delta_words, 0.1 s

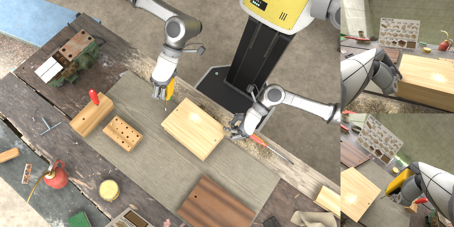R 2 943 500, 2 100 -3, -53 -1 -85, 36, tips 14 25 133, 25 76 135, 7 77 134, -11 47 60. L 243 1126 416, -63 78 5, 19 9 98, 0, tips 22 -47 87, 20 -42 131, 6 -47 81, -11 -43 72. Base. Camera 2055, 2 92 40, 100 -2 0

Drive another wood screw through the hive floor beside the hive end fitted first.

R right 38 up 1 away 8 tipaway 1 close 15t498541483i497478493m499479492r500500500 L down 9 away 2 tipright 1t500500500i499499501m500500500r500500500 B500500500
